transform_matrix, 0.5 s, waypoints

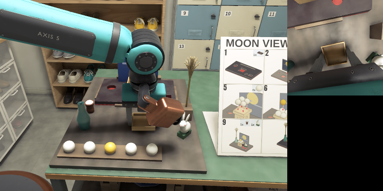R 544 307 31, -5 13 -99, 93 37 0, 66. Camera 729 -166 433, -31 79 -53, 93 36 0
matrix: -0.366 0.929 -0.054 0.544 0.921 0.370 0.126 0.307 0.137 -0.004 -0.991 0.031; gripper: 0.066

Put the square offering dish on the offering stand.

matrix: -0.357 0.933 -0.054 0.522 0.924 0.361 0.126 0.345 0.136 -0.005 -0.991 0.083; gripper: 0.061
